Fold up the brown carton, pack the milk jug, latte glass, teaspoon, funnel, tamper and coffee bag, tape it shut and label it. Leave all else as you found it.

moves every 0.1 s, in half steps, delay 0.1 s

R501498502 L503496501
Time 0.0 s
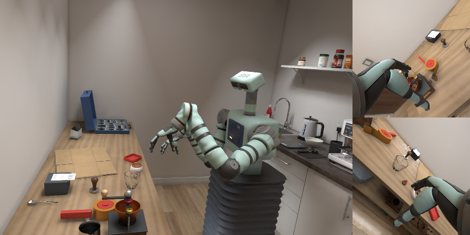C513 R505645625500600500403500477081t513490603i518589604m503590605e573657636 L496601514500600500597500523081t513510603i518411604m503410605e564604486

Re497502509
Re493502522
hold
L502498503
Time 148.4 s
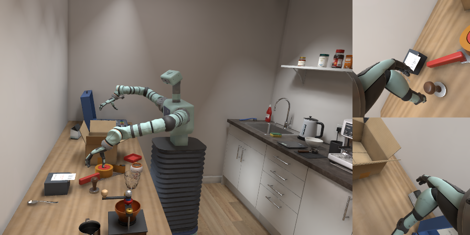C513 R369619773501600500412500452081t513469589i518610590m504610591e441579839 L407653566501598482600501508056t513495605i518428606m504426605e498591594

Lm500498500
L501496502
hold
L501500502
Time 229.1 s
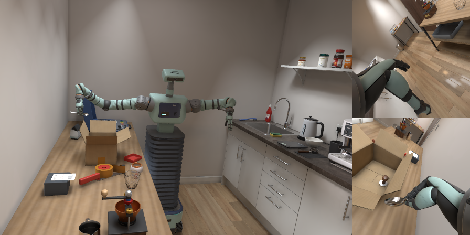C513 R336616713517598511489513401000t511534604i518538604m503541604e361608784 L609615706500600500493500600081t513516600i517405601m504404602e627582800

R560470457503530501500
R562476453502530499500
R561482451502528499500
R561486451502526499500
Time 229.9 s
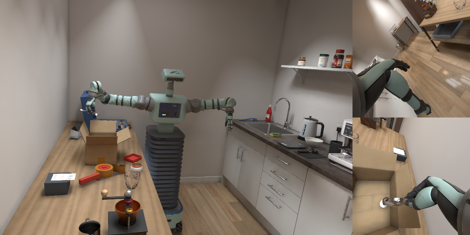C513 R363609691521597508451518415000t510534604i518538604m503541604e361591774 L609615706500600500493500600081t513516600i517405601m504404602e627582800

R541498465502514499500
R536500468502512499500
R534498472500512500500
R531498474500510500500
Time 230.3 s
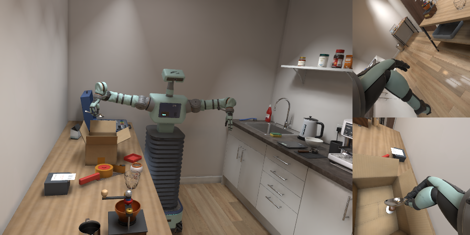C513 R373610682522597508442519421000t510534604i518538604m503541604e362584767 L609615706500600500493500600081t513516600i517405601m504404602e627582800

R531500474502510499500
R529500475502510499500t503508498i499495498
R519498485500506500500t503507498
Rt503503499i500498499m501500500
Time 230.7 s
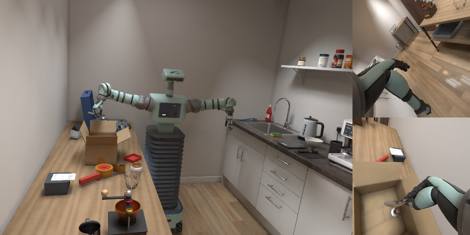C513 R379610676523597507436521426000t510534604i517538604m503541604e365579762 L609615706500600500493500600081t513516600i517405601m504404602e627582800

R499496503497500499500t503504499
Rm500499500
Ri500498499
hold
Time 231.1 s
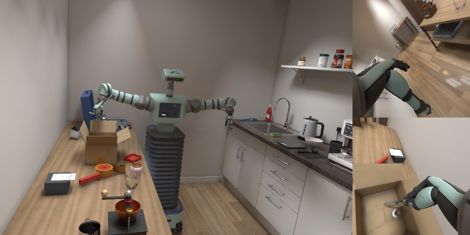C513 R379610676523597506436520426000t510534604i518537604m504542605e365579762 L609615706500600500493500600081t513516600i517405601m504404602e627582800

B502502497
B507505492
B512509486
B517513480
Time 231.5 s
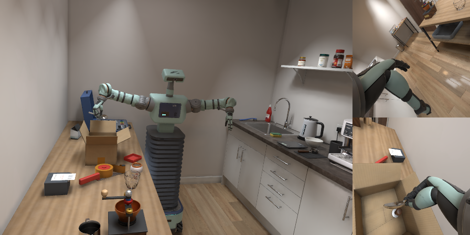C513 R378610677523597505435520427000t510534604i518537603m503542605e367579763 L609615703500600500494500600081t513516600i517405601m504404602e630582794

B521517474
B526520469
B531523464
B534526459
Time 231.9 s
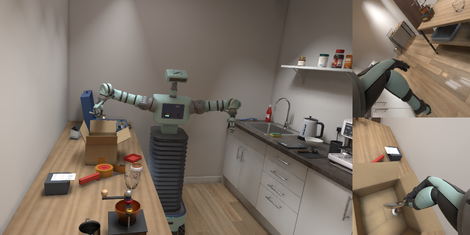C513 R379610679524597504429520433000t510534604i518537603m503542605e374579765 L610615685500600500503500600081t513516600i517405601m504404602e640582772

B538529454
B542531450
B546533446
B549535443
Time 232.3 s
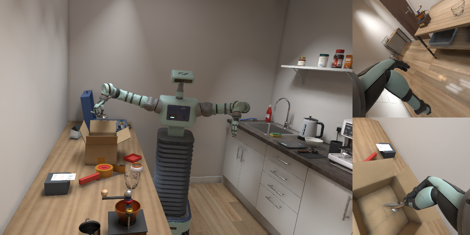C513 R378610682524597500421520442000t510534604i518537603m503542605e384579768 L609615659500600500516500599081t513516600i517405601m504404602e648582745

B551537440
B553538437
B555539435
B557540434
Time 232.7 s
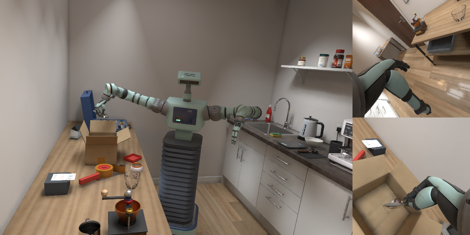C513 R379610687523597496410520460000t510534604i518537603m503542605e405579770 L600615615500600500536500593081t513516600i517405601m504404602e656582685

B557541433
B558541432
B558541432
B558541432
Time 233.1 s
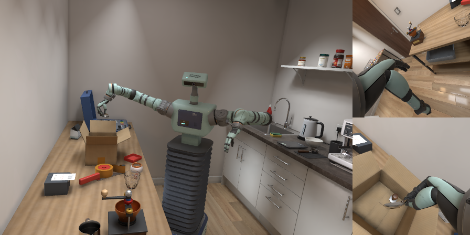C513 R381610691522597491404520480000t510534604i518537603m503542605e423579768 L581616575500600500555500584081t513516600i517405601m504404602e651582632

B556540434
B555539436
B554539437
B551537439
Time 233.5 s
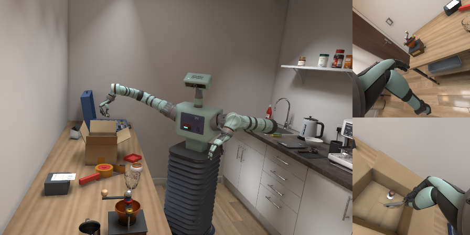C513 R383610696519597487402520500000t510534604i518537603m503542605e440579762 L556616541500600500571500571081t513516600i517405601m504404602e636582583

B548535443
B545533447
B542531450
B539528454
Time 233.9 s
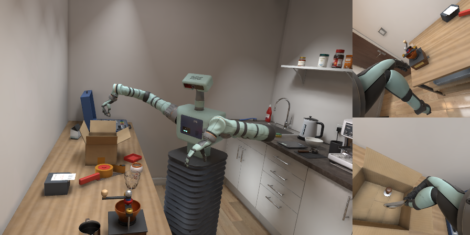C513 R386610699517597483403520517000t510534604i518537603m503542605e453579755 L529616516500600501582500557081t513516600i517405601m504404602e616582545

B535526459
B530523463
B526520468
B522516474
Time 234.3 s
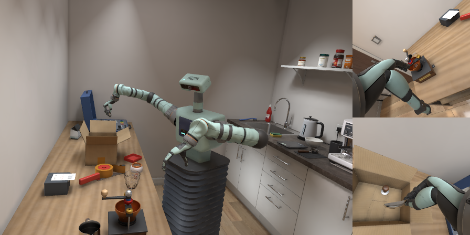C513 R388610701515597482406520529000t510534604i518537604m503542605e462579748 L507616502500600501589500546081t513516600i517405601m504404602e599582521

B517513480
B511509486
B507506492
hold
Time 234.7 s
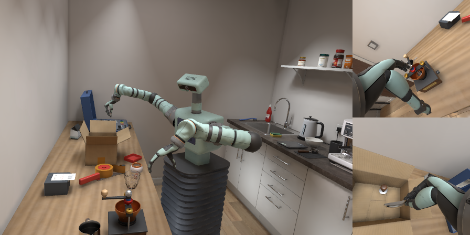C513 R389610701514597481408520534000t510534604i518537604m503542605e465579745 L496616496500600501591500541081t513516600i517405601m504404602e591582512

hold
R502498503
hold
hold
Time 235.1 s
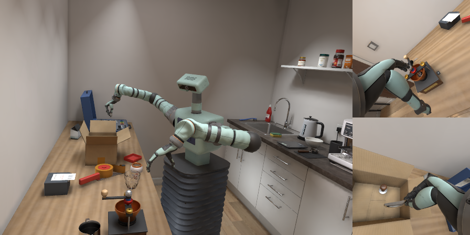C513 R389610702514597480408520535000t510534604i518537604m503542605e465579745 L496615497500600500591500541081t513516600i517405601m504404602e591582511

hold
hold
hold
hold
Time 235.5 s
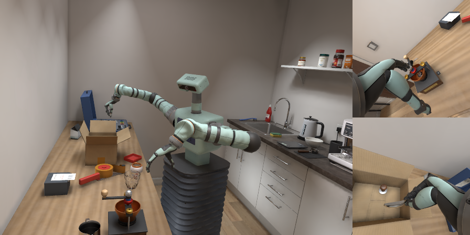C513 R389611702514597481408520535000t510534604i518537604m503542605e464579745 L496616496500600500591500541081t513516600i517405601m504404602e590582511

hold
hold
R501500497
R500504493
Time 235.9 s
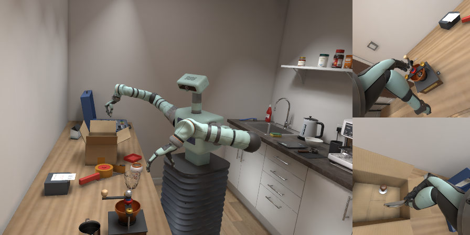C513 R389611702514597480408520535000t510534604i518537604m503542605e464579745 L496615496500600500591500541081t513516600i517405601m504404602e590582511

R499512488499498498500e492504496
R496520483e485508493
R493524476499498498500e483506490
R492528471499498498500e482502488
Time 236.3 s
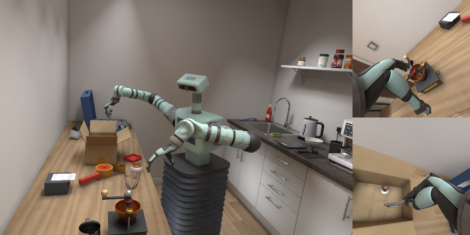C513 R388615698515597480408521533000t510534604i518537604m503542605e462580743 L496615496500600500591500541081t513516600i517405601m504404602e590582511

R491532470499498498500e481502486
R491532470499496498500t503506498i499498499e481500486
R491532472t503507498i499497499m500498499e480500485
R491528477i499496498e483494485
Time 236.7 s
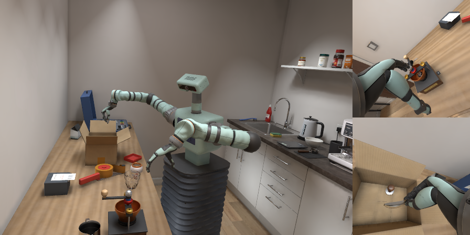C513 R386622692517597480408523532000t510534604i518537604m503542605e458581741 L496615496500600500591500541081t513516600i517405601m504404602e590582511

R492528481500500500500t504509497e485492486
R493526486t504510497i499494498m501497499e484488484
R493524493501502502500e489488488
R494518499502504503500e494488492
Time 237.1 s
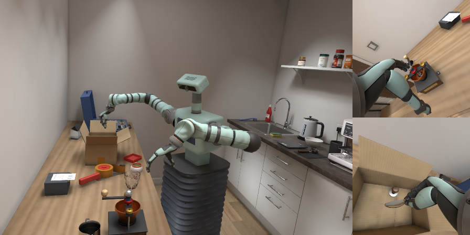C513 R383629687517597480408523532000t510535604i517538604m504542605e455578737 L496615496500600500591500541081t513516600i517405601m504404602e591582511

R496516505501504502500t504511496e494488492
R495514511501504502500t504508498i501498499m500498499e495490493
R497512514501506502500t504505498i501500500m500499499e501490497
R499510513499506503500
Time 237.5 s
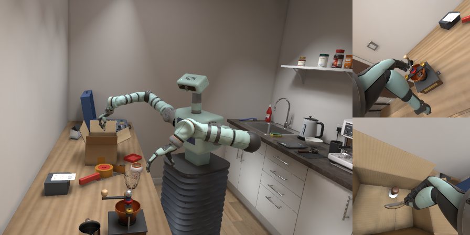C513 R381633688515597481408521534000t509535604i517537603m504542605e454575736 L496615496500600500591500541081t513516600i517405601m504404602e591582511

R499506513499504503500m500498499
R502506513500504500500t503505499i500498499
R502502511500504500500
R502500506
